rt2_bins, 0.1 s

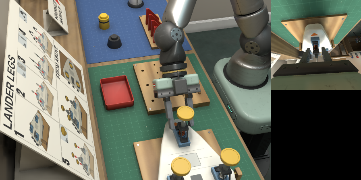R 408 305 118, 0 71 -71, -100 0 0, 40. Camera 641 798 796, -15 -67 -72, -98 21 1

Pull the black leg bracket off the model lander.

0 128 128 128 128 128 128 255
